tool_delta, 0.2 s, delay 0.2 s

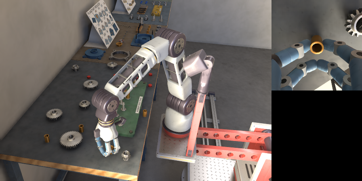R -90 800 750, 0 100 0, 62 0 -78, 15, tips 18 -15 146, 18 16 146, -18 6 142, -18 -6 142. Base. Camera 826, 2 55 83, 100 -3 0

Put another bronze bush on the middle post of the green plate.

R504496481500500500486t500514495i500480492m500491497r500509497 B500500500
